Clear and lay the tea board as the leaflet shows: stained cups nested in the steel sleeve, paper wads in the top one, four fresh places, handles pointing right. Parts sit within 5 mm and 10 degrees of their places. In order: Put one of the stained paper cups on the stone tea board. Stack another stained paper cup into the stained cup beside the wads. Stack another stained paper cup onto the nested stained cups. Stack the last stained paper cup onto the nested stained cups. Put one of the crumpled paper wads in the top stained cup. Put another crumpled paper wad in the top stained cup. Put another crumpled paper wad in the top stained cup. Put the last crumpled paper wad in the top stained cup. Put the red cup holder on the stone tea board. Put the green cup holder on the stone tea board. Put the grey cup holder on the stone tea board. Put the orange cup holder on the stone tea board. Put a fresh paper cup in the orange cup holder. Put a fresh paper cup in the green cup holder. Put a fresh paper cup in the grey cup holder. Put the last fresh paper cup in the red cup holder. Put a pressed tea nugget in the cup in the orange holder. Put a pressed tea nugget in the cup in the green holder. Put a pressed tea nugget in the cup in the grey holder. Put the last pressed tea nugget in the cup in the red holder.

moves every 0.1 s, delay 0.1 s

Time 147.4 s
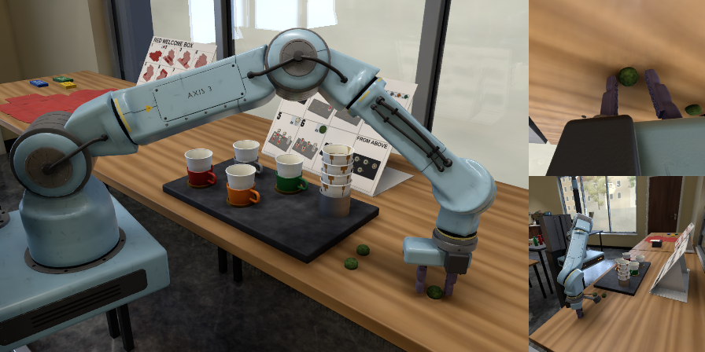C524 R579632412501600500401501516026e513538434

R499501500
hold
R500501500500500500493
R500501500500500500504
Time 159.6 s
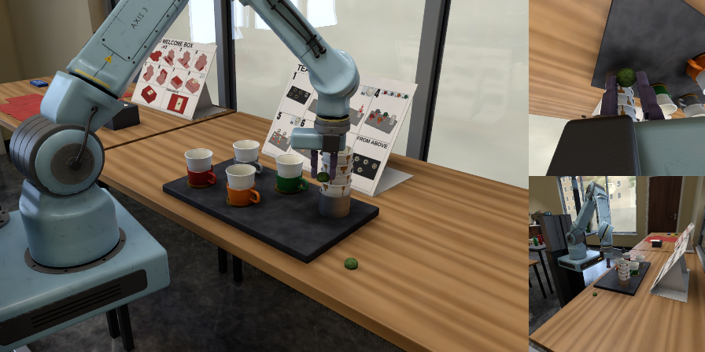C524 R529597464501600500401501516024e464491466

R465489535
R467490539
R470493542
R474496543
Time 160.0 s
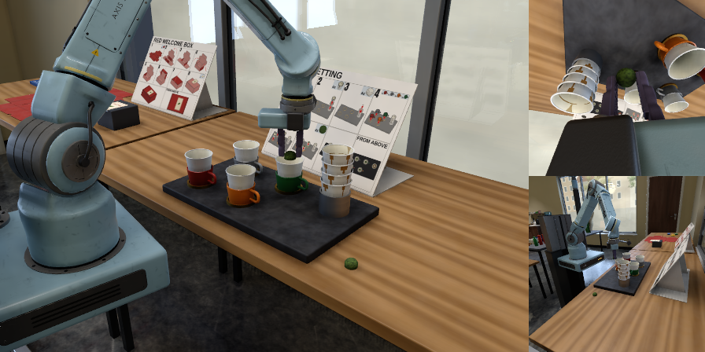C524 R513592480501600500401501516024e451487472

R477499545
R480501547
R483504549e488509519
R484506549
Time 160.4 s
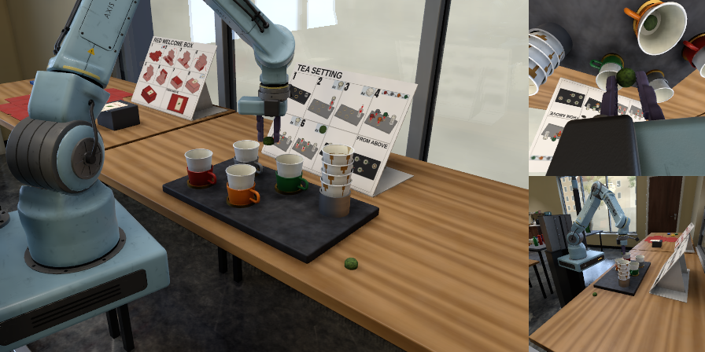C524 R504591501500600500401500516024e443490480

R485508549
R485511548
R485515546
R484519542
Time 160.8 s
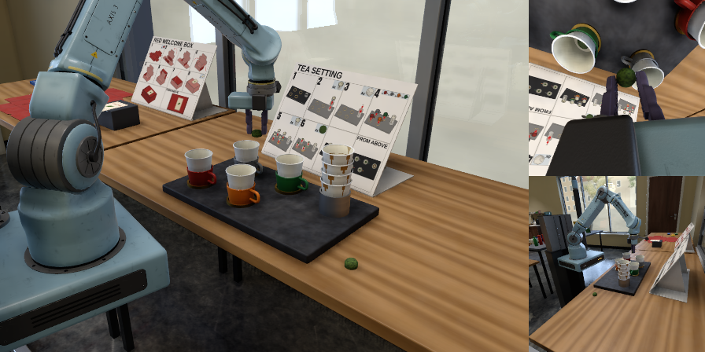C524 R497596522500600500401500516024e439498491

R486520532
R490517520
R495510509
hold
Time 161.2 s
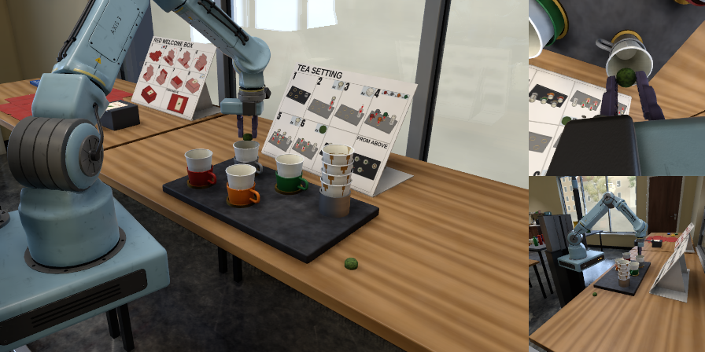C524 R491603534500600500401500516024e437505497

hold
hold
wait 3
R500512500
R500525501
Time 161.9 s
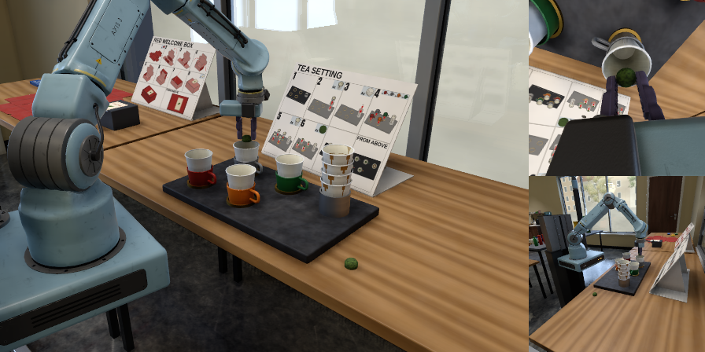C524 R491604535500600501401500516024e437505498

R500528501
R500523499
R500515499
R500509500
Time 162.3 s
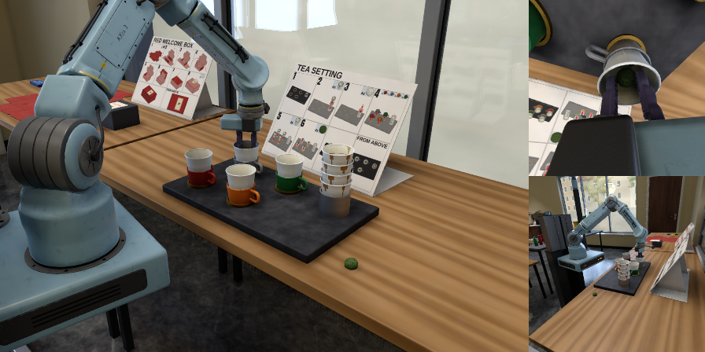C524 R491615535500600500401500516024e440511501

hold
R500501500
hold
hold
R500500500500500500510
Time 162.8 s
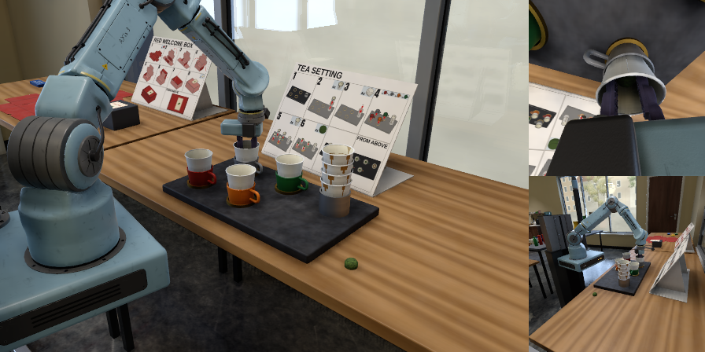C524 R491617535500600500401500516024e440511502

hold
hold
R500500500500500500495
R500499500
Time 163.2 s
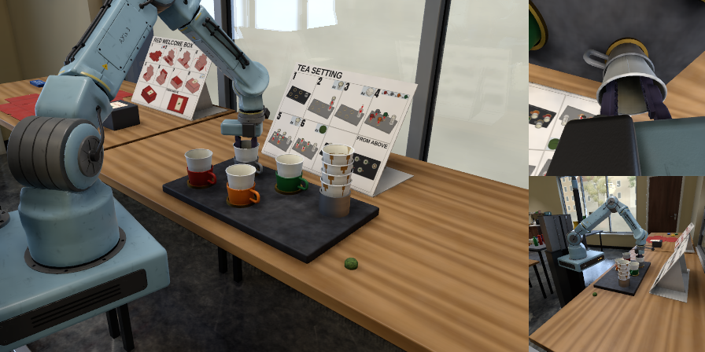C524 R491617535500600500401500516030e440511502

R500492500
R500484500
R500474500
R500469500501500500500
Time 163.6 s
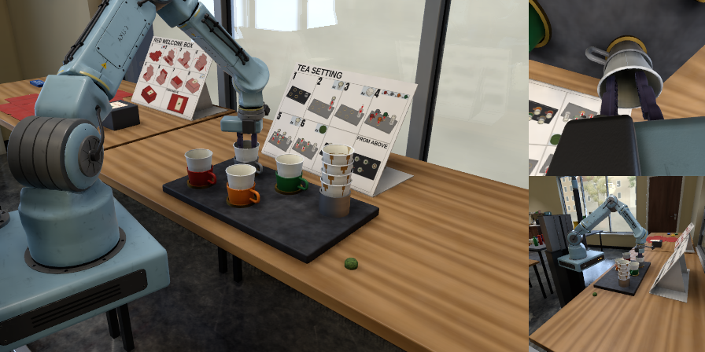C524 R491612535500600500401500516024e438508499

R498474501507500499500
R495485501513500498503
R497493500510500498503
hold
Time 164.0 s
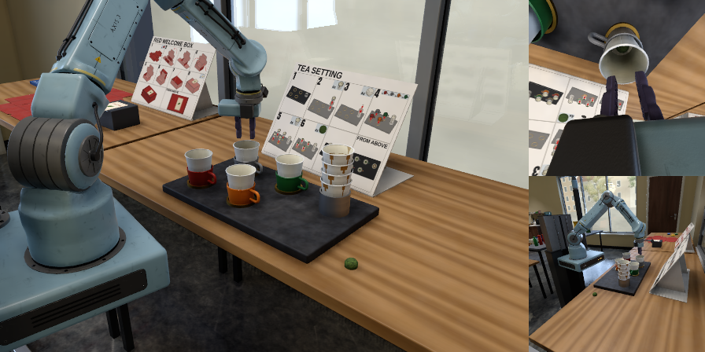C524 R490602535502599513401500516027e438499492

hold
hold
hold
hold
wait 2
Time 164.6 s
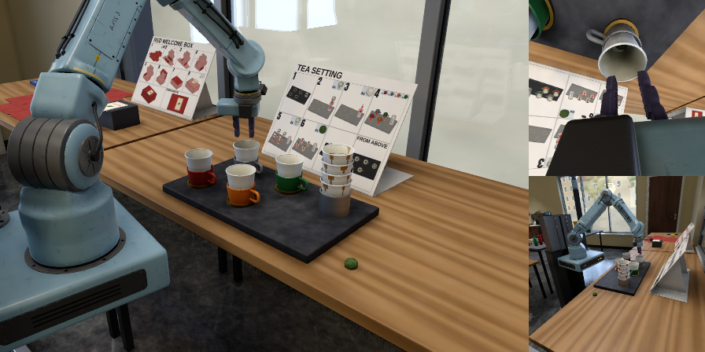C524 R490602535503599514401500516027e438499492

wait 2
R506500488500499500512
R514500474499498500500
R521499463499498500500
R524500458498498501500
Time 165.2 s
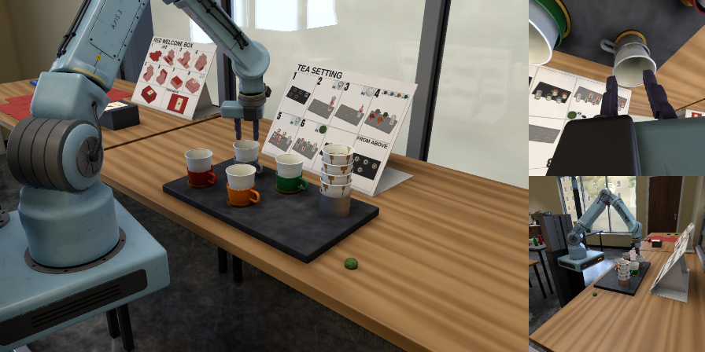C524 R496602525502599513401501513039e442497488

R526500455498497501500
R526499455498497500500
R525499454498498500500
R525500455498498500500
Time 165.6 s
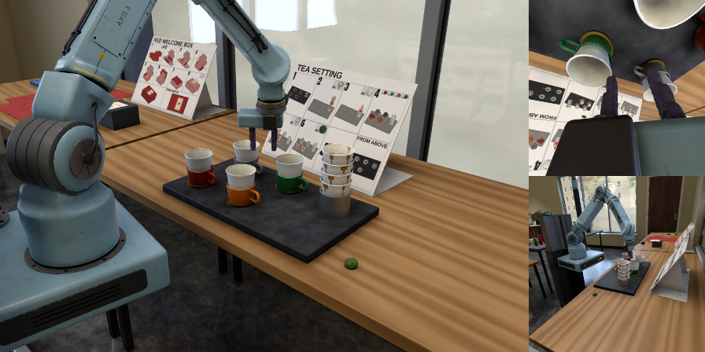C524 R507602505501599510400500509039e452494480

R526500455498497500500
R526500454498497500500
R525500455498497500500
R526500454498497500500
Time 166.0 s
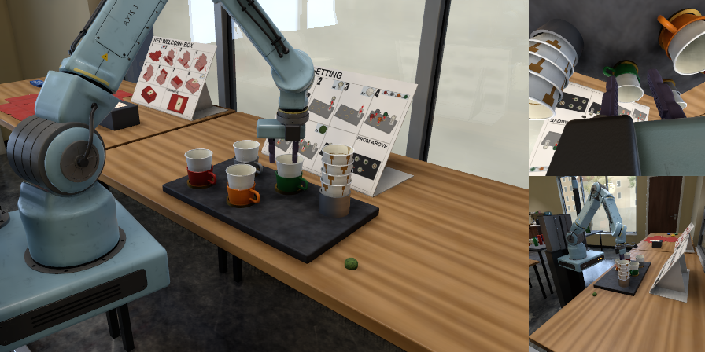C524 R519602485501600507400501504039e462493471

R526500455498498500500
R526500455498498500500
R525500455498498501500
R526500454498497500500
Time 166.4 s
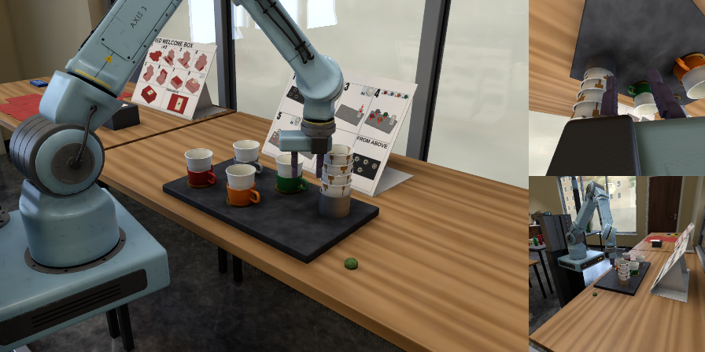C524 R530602464500600505400500501039e471494463

R526501455498497500500
R525504456498498500500
R524513457498498500500
R522522461498498500500
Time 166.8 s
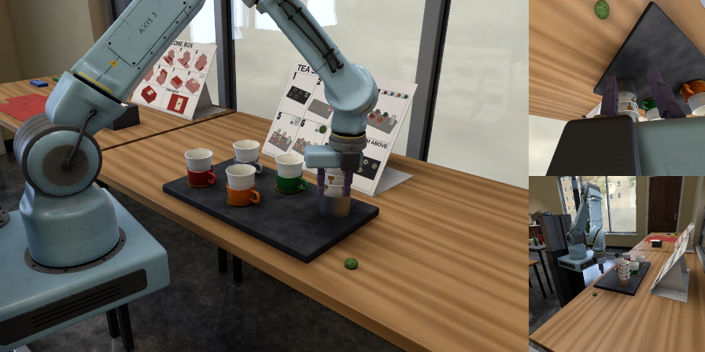C524 R541604445500600502400500497039e482498454

R517533470498498499500
R511541480
R506538489
R502529496500500500500
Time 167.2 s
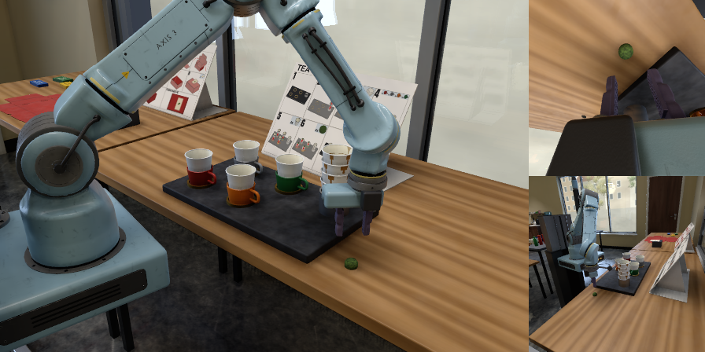C524 R547620434500600500400500495039e494509450

R500514500
Re503502496
R500500500
hold
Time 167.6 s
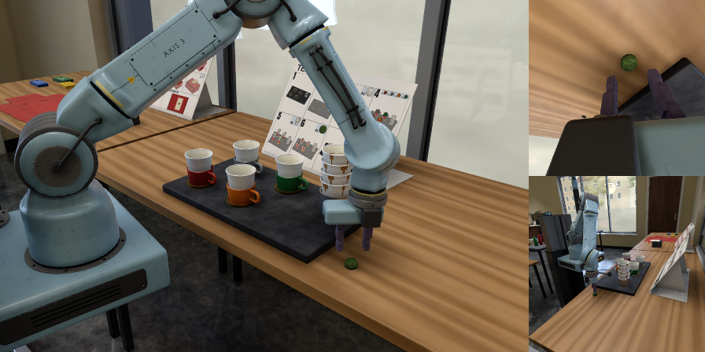C524 R547624434501600500400501495039e496511448

hold
hold
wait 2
R499511500
R498521500
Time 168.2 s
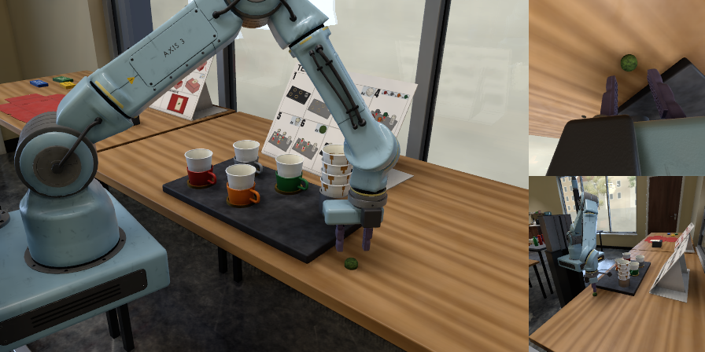C524 R547626434501600500400501495039e496512448

R498520500
R498512499500500500482
R498507499
hold
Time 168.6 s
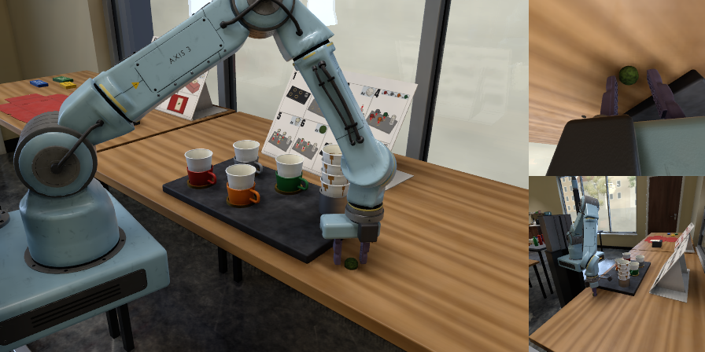C524 R546632434500600500400500495030e499515448

R499501500
R500501500500500500492
hold
hold
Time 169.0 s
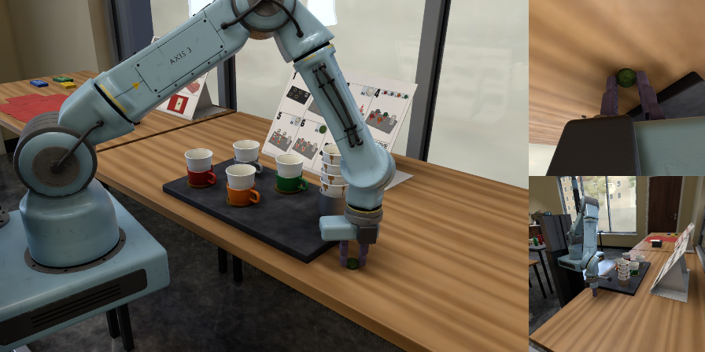C524 R546632434500600500400500495024e499515448

R496489502500500500504
R489478504
R475477509
R461483514
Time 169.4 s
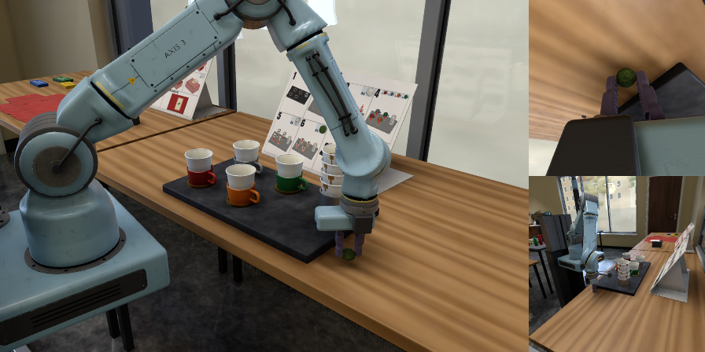C524 R540625436501600500400501495024e494508449

R455485516
R453486516
R454487516
R454488517
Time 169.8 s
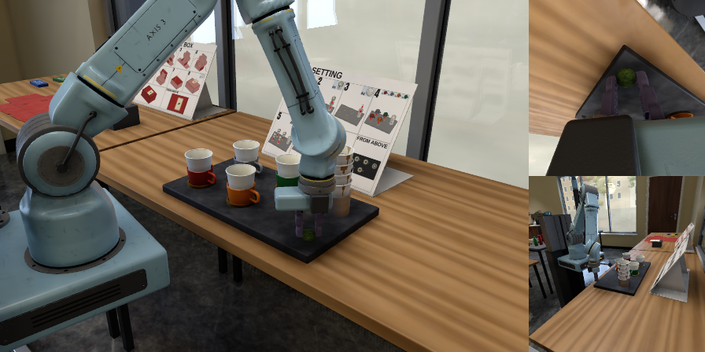C524 R520619444501600500400501495024e481497453

R454487519
R455487522
R458487525
R460486528
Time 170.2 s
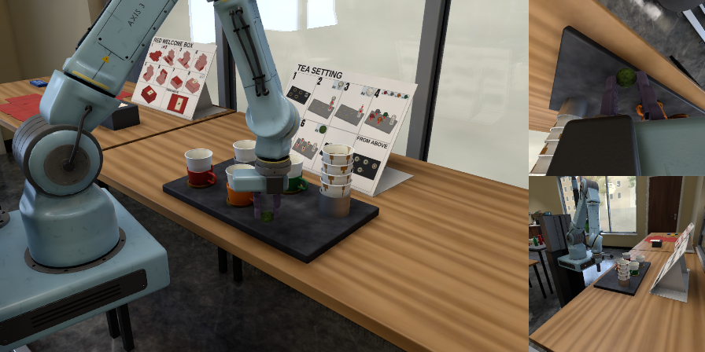C524 R500614453501600500400501495024e467488457

R463486532
R467487535
R471487538
R474487540
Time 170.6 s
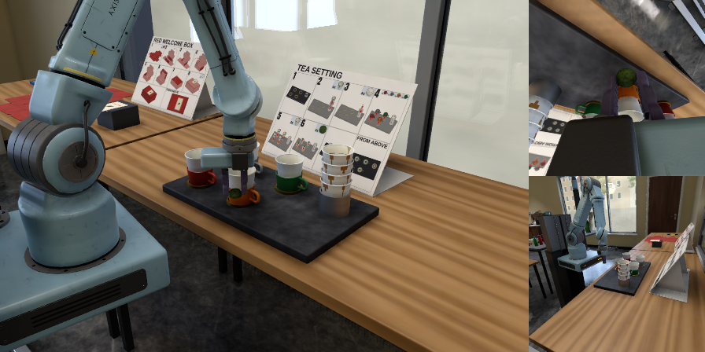C524 R485607469500600500400500495024e449483465

R477487543
R480487546
R483487547
R484488547
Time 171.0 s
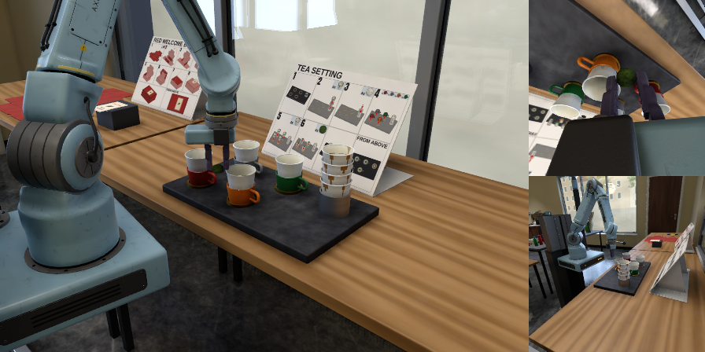C524 R476601489500600500400500495024e434482472

R484491546
R483494547
R481500546
R480506543
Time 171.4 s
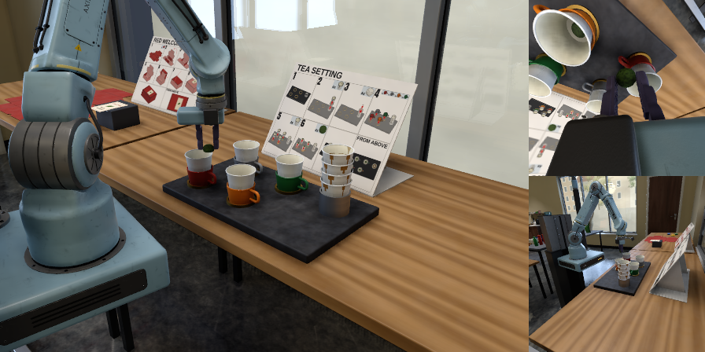C524 R468599509500600500400500495024e424486479

R483511532
R488513520
R494509509
hold
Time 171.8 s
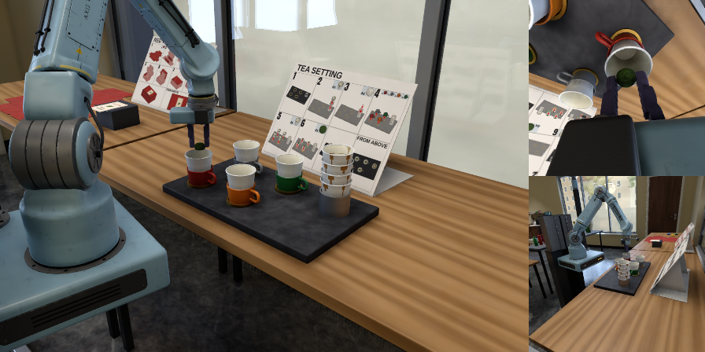C524 R462603519500600500400500495024e420491486

hold
hold
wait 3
R500513500
R500525500
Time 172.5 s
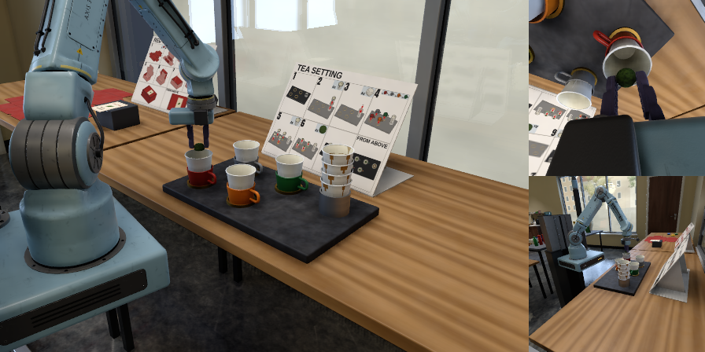C524 R462604519500600501400500495024e421492487

R500527500
R500522499
R500516500
R500509500
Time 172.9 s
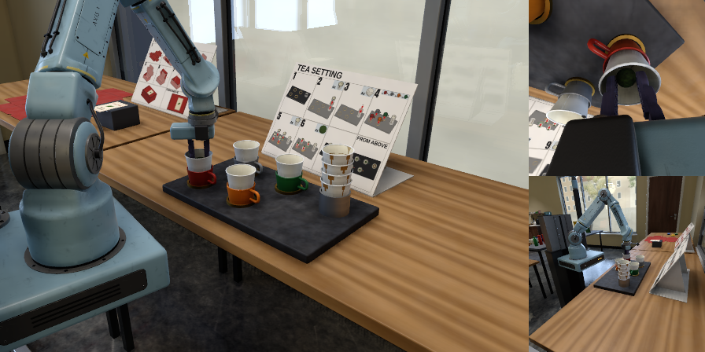C524 R462615519500600500400500495024e424497493

R500504500
R500501500
hold
hold
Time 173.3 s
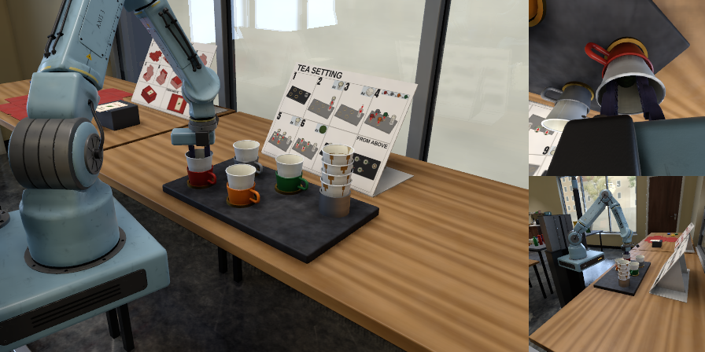C524 R462617519500600500400500495024e425498493

hold
R500500500500500500510
hold
hold
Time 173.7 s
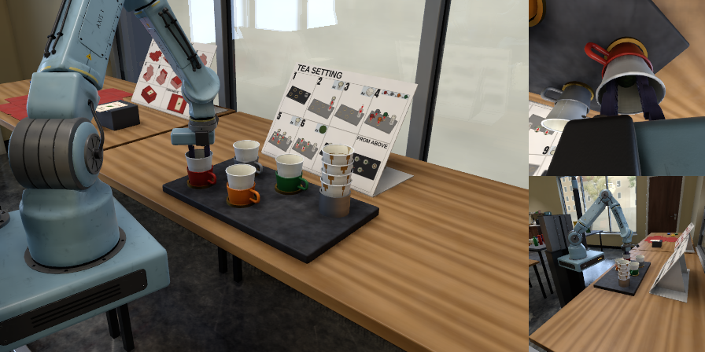C524 R462617519500600500400500495029e425498493

R500500500500500500496
R500499500
R500492500500500500495
R500484500e496490490
